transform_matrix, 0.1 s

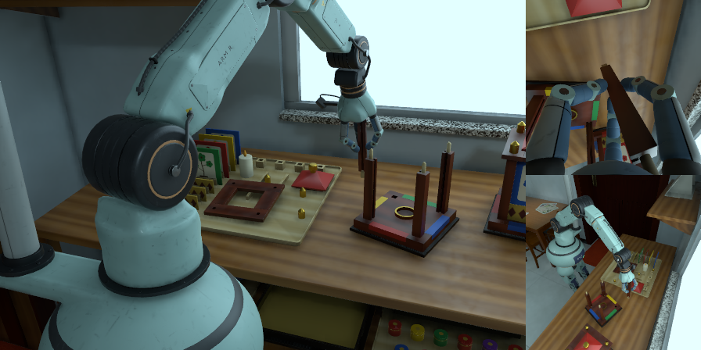R 635 -183 143, 24 -10 -97, 75 -62 25, 20, tips 0 -18 146, 17 10 146, -15 8 145. Base. Camera -539 -408 660, 82 35 -45, 36 -93 -6
matrix: 0.620 0.748 0.236 0.635 0.781 -0.617 -0.098 -0.183 0.072 0.246 -0.967 0.143; gripper: 0.020; thumb: 0.000 -0.018 0.146; index: 0.017 0.010 0.146; middle: -0.015 0.008 0.145
base: 0.000 0.000 0.000

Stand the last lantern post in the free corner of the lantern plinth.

matrix: 0.792 0.579 0.197 0.609 0.608 -0.779 -0.154 -0.233 0.065 0.241 -0.968 0.140; gripper: 0.005; thumb: 0.000 -0.011 0.143; index: 0.008 0.003 0.141; middle: -0.008 0.005 0.142
